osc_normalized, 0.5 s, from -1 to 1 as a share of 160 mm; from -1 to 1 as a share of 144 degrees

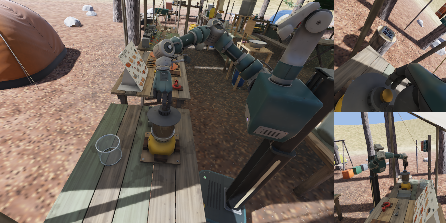R 471 104 1058, 1 0 -100, -37 93 -1, 37, tips 15 21 124, 24 73 125, 6 73 126, -10 41 66, -22 39 59. Camera 329 628 1441, 19 -76 -62, -95 -30 8

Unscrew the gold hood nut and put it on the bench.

[0.000, -0.001, 0.000, 0.000, 0.000, 0.000, 0.43, -0.001, 0.030, 0.000, 0.003, -0.038, 0.001, 0.006, -0.044, -0.005, 0.000, 0.000, 0.000, 0.000, 0.000, 0.000]
